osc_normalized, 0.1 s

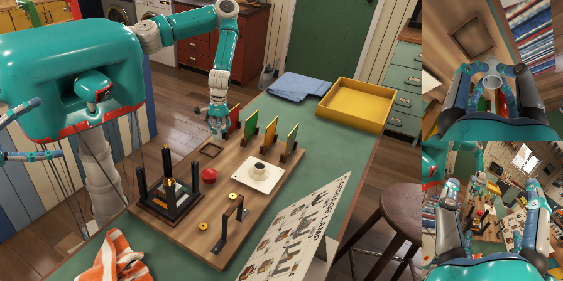R 416 -215 1273, -4 100 -7, 96 2 -26, 126, tips 0 -73 123, 72 0 123, 0 72 123, -72 0 123. L 311 385 948, 0 -1 -100, -87 -49 1, 26, tips 0 17 123, 18 0 123, 0 -23 123, -22 0 123. Camera 1014 -299 1628, -59 54 -60, 67 74 2

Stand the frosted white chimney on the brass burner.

[0.000, 0.000, 0.000, 0.000, 0.000, 0.000, -1.00, 0.000, 0.000, 0.000, 0.000, 0.000, 0.000, 0.000, 0.000, 0.000, 0.000, 0.000, 0.000, 0.029, -0.068, 0.101, -0.001, -0.001, 0.029, 0.81, 0.000, 0.000, 0.000, 0.000, 0.000, 0.000, 0.000, 0.000, 0.000, 0.000, 0.000, 0.000]
